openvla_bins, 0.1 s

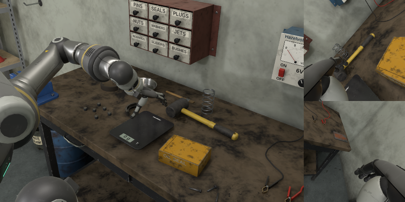R -32 272 478, 0 86 51, 100 -3 5, 81, tips 13 -10 103, 18 89 104, 3 90 105, -11 90 102, -24 88 86. L -10 42 1066, -1 86 51, -80 30 -52, 81, tips 13 31 89, 17 -110 90, 3 -110 91, -11 -111 88, -25 -104 72. Camera 728, 0 -86 -51

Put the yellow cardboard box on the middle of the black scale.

128 128 128 128 128 128 255 128 128 128 128 128 128 128 128 128 128 128 128 128 128 128 143 135 122 128 116 121 255 128 128 128 128 128 128 128 128 128 128 128 128 128 128 128
